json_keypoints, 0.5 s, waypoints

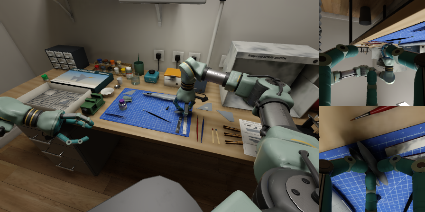R 495 -420 16, -1 0 -100, 2 100 0, 15, tips 0 -16 132, 16 9 133, -12 5 132. L 538 22 90, -32 -80 -50, 90 -8 -43, 52, tips 0 34 147, 29 -17 147, -29 -17 146. Camera 100 -44 495, 67 -39 -64, -50 -87 0
{"right": {"points": [495.6, -419.9, 136.4, 494.2, -437.9, 16.5, 494.9, -402.6, 16.4], "thumb": [0.0, -16.0, 132.3], "index": [15.6, 9.4, 133.3], "middle": [-11.9, 4.9, 132.2]}, "left": {"points": [576.0, 118.4, 150.8, 570.3, 18.9, 74.9, 506.0, 24.7, 106.0], "thumb": [0.0, 33.8, 146.6], "index": [29.4, -16.6, 146.6], "middle": [-29.3, -16.9, 146.3]}}

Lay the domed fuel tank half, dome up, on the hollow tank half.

{"right": {"points": [511.0, -426.7, 132.9, 510.4, -437.7, 12.9, 510.6, -416.8, 12.8], "thumb": [0.0, -15.7, 132.2], "index": [11.7, 6.6, 131.1], "middle": [-10.3, 6.1, 131.7]}, "left": {"points": [576.0, 118.6, 150.8, 570.4, 19.1, 74.9, 505.9, 24.9, 106.1], "thumb": [0.0, 33.9, 146.6], "index": [29.6, -16.6, 146.5], "middle": [-29.4, -17.1, 146.2]}}
